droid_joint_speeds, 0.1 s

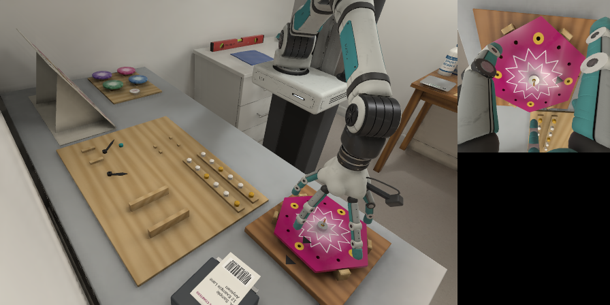R joints -49 46 74 0 60 98, 493 491 907, 0 0 -100, 65 -76 0, 158, tips 0 -89 147, 112 -37 130, 52 71 147, -52 72 147, -112 -37 129. Torso joints 642. Base. Camera 975 635 1378, -56 -57 -60, -75 65 8

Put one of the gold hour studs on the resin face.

[0.00, 0.00, 0.00, 0.00, 0.00, 0.00, 0.08, 0.000, 0.033, 0.002, 0.000, 0.000, 0.000, -0.018, -0.026, 0.003, 0.022, -0.029, 0.001, 0.000, 0.000, 0.000, 0.000, 0.000, 0.000, 0.00]
